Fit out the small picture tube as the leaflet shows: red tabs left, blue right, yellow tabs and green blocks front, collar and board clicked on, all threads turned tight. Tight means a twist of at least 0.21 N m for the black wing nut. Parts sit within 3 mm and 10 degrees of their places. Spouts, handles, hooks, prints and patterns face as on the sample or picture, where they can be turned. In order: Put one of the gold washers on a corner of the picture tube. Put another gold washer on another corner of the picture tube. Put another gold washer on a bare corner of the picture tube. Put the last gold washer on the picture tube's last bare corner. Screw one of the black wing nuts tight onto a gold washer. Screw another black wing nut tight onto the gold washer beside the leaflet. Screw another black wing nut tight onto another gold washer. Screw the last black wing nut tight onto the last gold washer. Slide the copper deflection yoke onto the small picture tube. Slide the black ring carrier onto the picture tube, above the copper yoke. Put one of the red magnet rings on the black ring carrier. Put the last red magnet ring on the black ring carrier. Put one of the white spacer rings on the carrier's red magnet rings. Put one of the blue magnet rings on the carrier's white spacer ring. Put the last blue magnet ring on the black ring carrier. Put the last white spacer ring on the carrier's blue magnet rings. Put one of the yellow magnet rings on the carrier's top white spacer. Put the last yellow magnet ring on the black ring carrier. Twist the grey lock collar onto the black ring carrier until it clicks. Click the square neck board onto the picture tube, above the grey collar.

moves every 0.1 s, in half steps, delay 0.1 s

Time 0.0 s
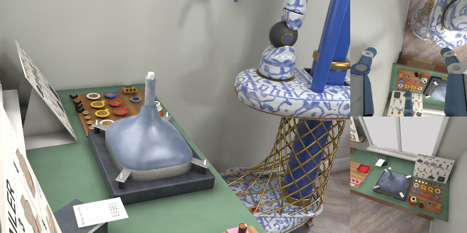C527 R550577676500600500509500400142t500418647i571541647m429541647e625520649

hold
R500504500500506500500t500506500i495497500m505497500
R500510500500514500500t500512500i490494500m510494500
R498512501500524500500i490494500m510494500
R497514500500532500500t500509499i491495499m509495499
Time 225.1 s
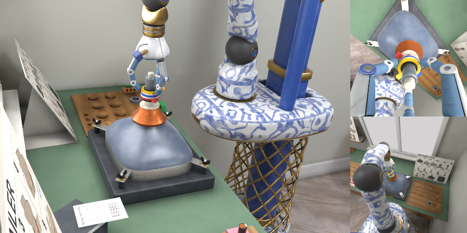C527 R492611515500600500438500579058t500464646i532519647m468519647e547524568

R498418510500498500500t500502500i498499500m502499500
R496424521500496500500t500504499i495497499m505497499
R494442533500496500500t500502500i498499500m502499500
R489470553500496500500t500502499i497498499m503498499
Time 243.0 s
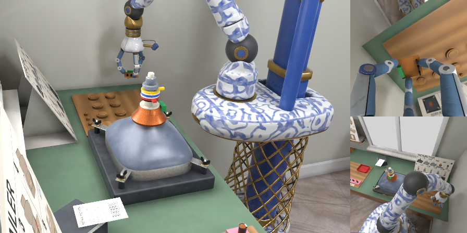C527 R468645628499600501435500424051t500466646i529516646m471517646e523532596

R517420417499532498500
R518424414499532498500
R518426408499530498500
R520430407499530498500
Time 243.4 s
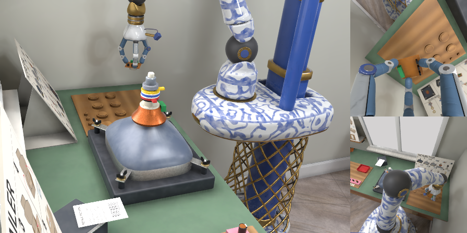C527 R472629610499600500420500441051t500466646i529516646m471517646e538524588

R520434404499532498500
R522438403499532498500
R520442401499530498500
R521444398499532498500
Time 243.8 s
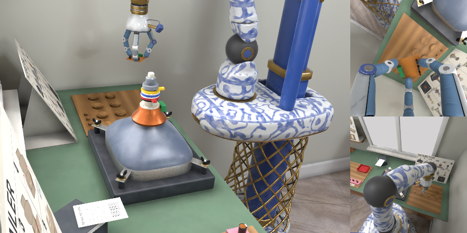C527 R477615590499600501408500461051t500466646i529516646m471517646e551521586

R521446396499532498500
R523450394499532498500
R523454394499530498500
R523456392499530498500
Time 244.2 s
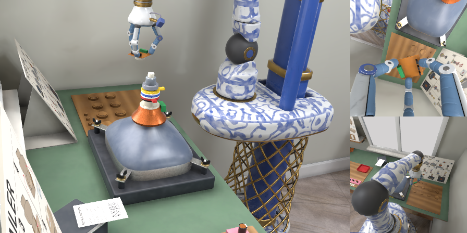C527 R482605568500600501401500483051t500466646i529516646m471517646e557520586

R523460392497532500500
R523464392497532500500
R523468389499530498500
R523472389499530498500
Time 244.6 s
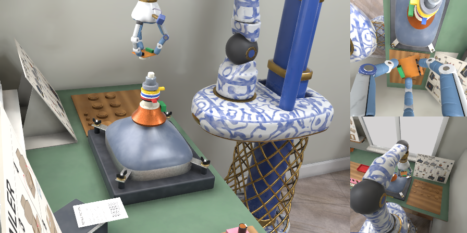C527 R487597545500600501400500506051t500466646i529516646m471517646e556520582

R523476389499532498500
R524482390497532500500
R524488396498530501500
R518498424500526500500
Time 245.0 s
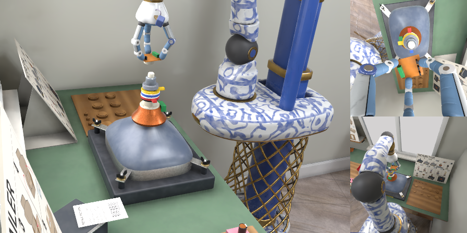C527 R491592522500600501404500529051t500466646i529516646m471517646e551522575

R511506450499520498500
R504508476497510500500
hold
hold
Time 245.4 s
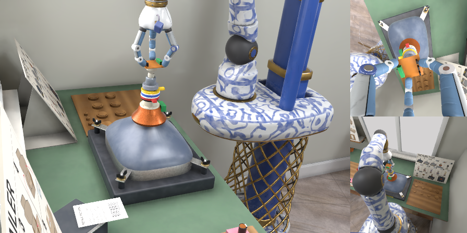C527 R493594515500600500407500538051t500466646i529516646m471517646e549523572

hold
hold
hold
R500508500500504500500
R498516501500508500500
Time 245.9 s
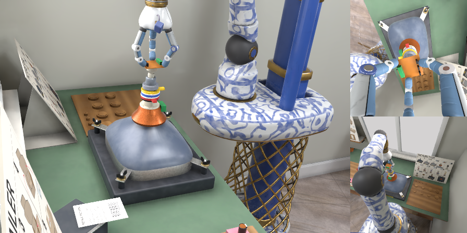C527 R493594515500600500408500539051t500466646i529516646m471517646e549523572

R498516501
R498512501
R500512500
R502514499
